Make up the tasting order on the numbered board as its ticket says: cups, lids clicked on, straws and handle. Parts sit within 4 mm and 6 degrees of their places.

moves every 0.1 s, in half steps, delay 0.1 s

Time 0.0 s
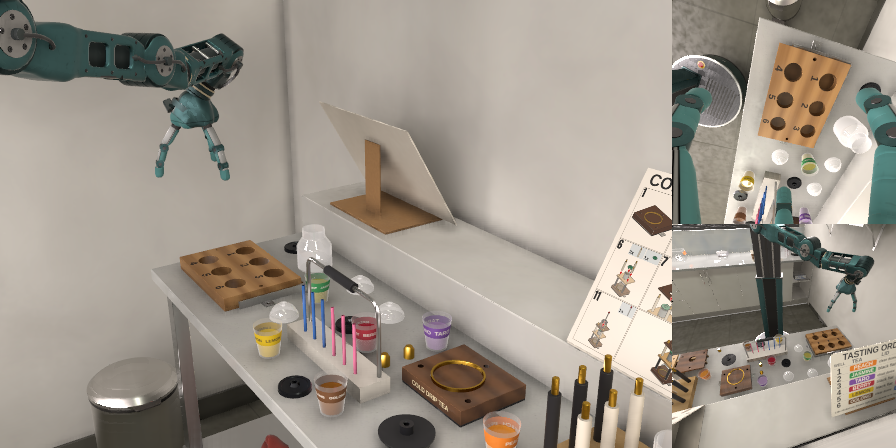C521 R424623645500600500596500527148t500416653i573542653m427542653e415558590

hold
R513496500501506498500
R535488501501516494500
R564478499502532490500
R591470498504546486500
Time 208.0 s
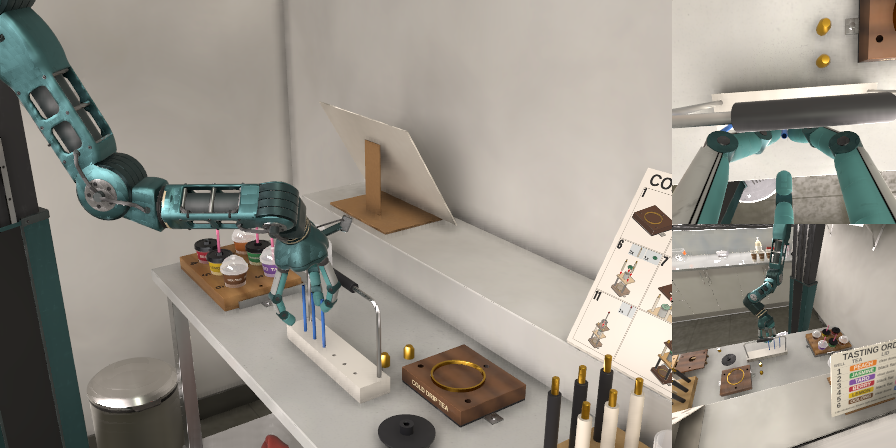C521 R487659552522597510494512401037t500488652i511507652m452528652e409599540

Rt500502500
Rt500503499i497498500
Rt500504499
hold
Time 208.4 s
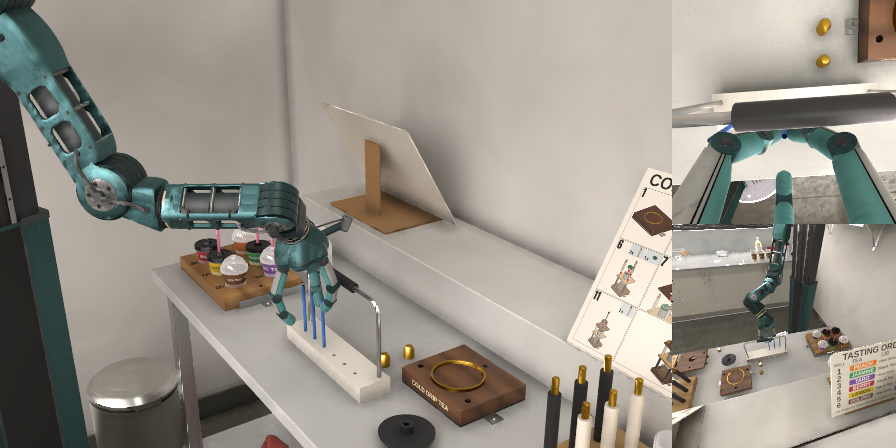C521 R487659552522597510494512401036t500489653i511506653m452528652e409599540

Ri496498498
R500498500t500503498i495497497
R500480500
R500454500
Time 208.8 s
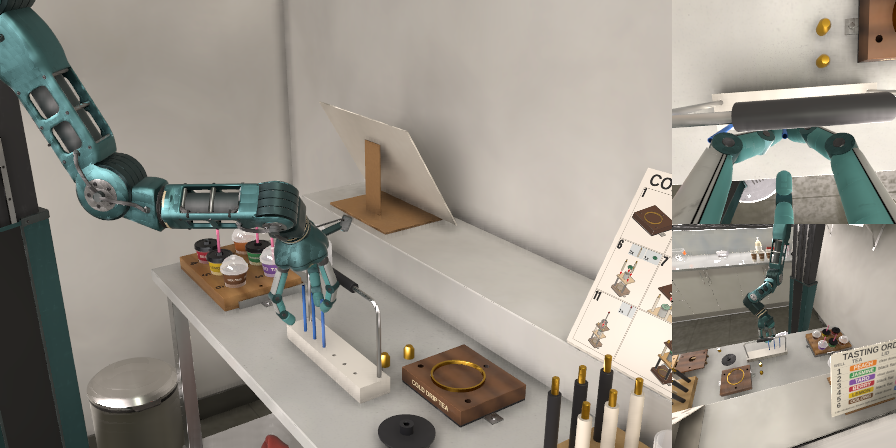C521 R487659552522597510494512401035t500490653i510506653m452528652e409599540

R499424502
R497402507500498500500
R492390518
R488388532500496500500
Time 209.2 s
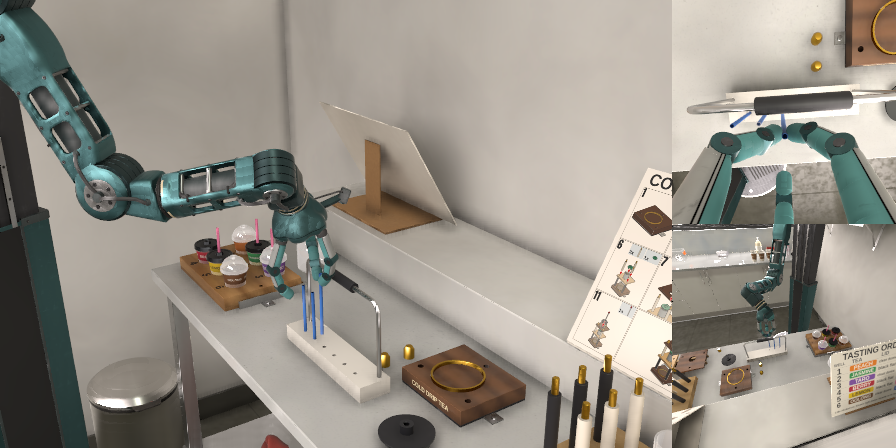C521 R487644553522597510495512401035t500490652i510506653m452528652e408599540

R477398553502492501500
R468414573501488503500
R455442592499484502500
R448468604500482500500
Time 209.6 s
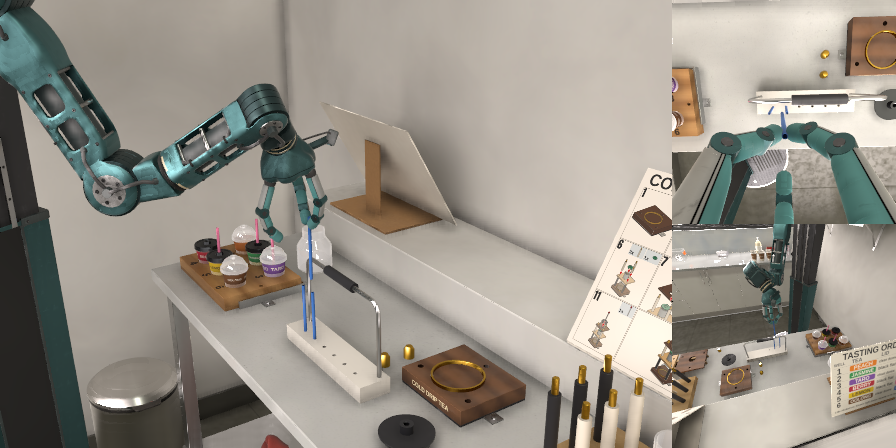C521 R482622564521597512500512401035t500490652i510506653m452528652e411598543

R444492606502480501500
R444510606502478501500
R445522605502476501500
R443526604502476501500
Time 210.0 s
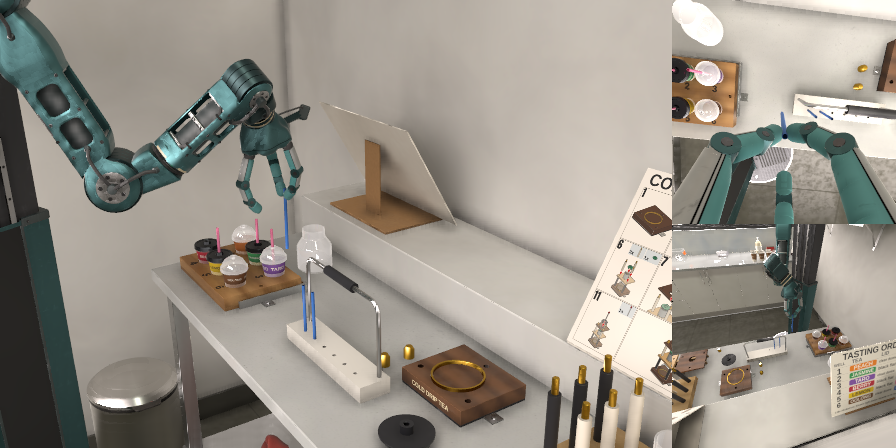C521 R470619587519597514515512402035t500490652i510506653m452528652e406600552

R445528605502476501500
R447528605502476501500
R449526606502476501500
R452526608500478500500
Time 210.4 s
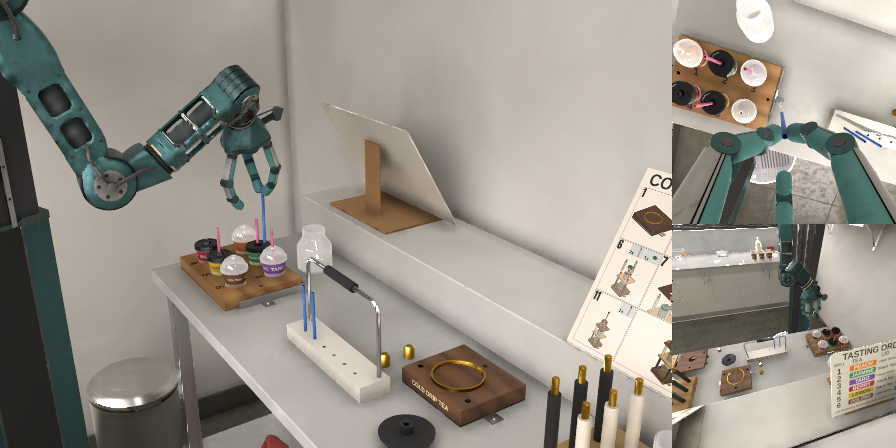C521 R459624607517597517530512405035t500490652i510506653m452528652e401601559

R456524610501478498500
R460522611503478499500
R465522614502478501500
R469520614502480501500
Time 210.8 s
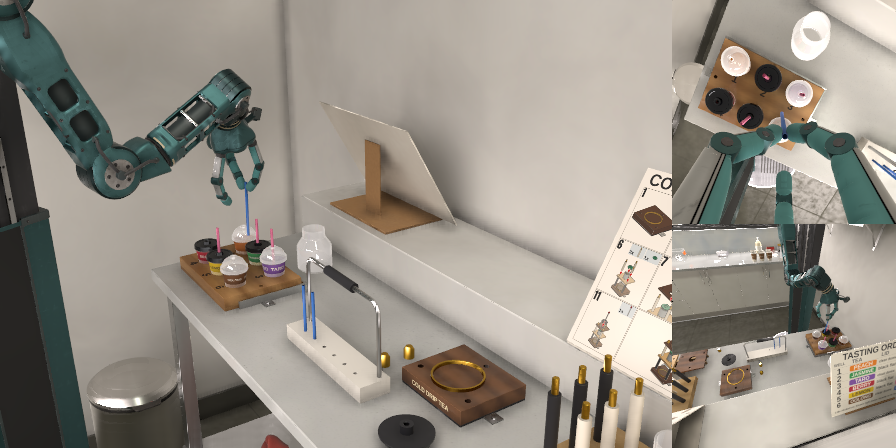C521 R447630634513597520548511413035t500490652i510506653m452528652e400599568

R478516609502482501500
R485514599502486501500
R492510575503490499500
R496506551503494499500
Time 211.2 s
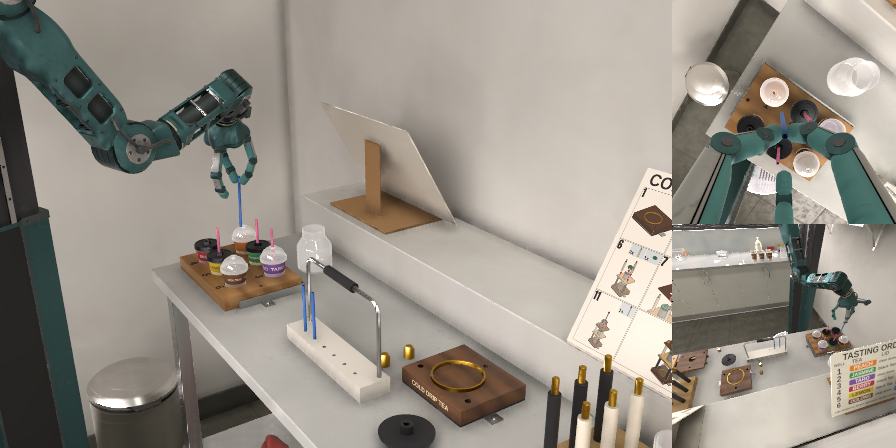C521 R442634658510597521559511420035t500490652i510506653m452528652e404592582

R500502524
hold
R503498499
hold
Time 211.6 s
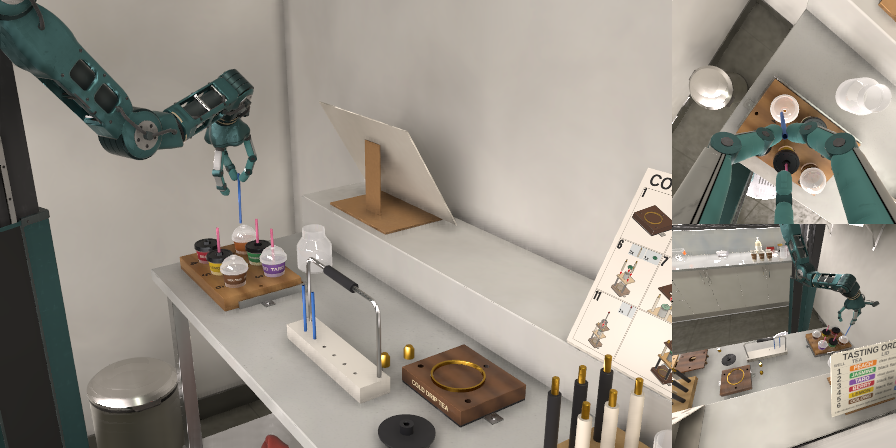C521 R441635665509597522561512422035t500490652i510506653m452528652e406589587

hold
R501504503500498496500
R503506503497498492500
hold
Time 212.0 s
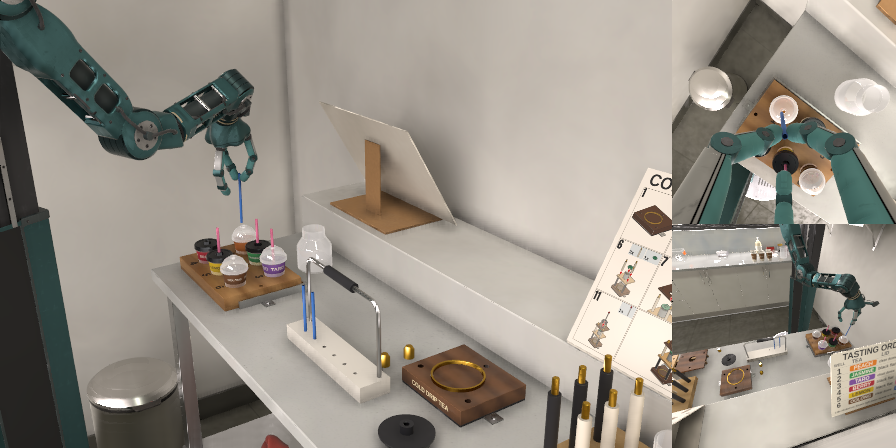C521 R441636665511597522562511422035t500490652i510506653m452528652e405589587

R500500500
hold
hold
R498502499
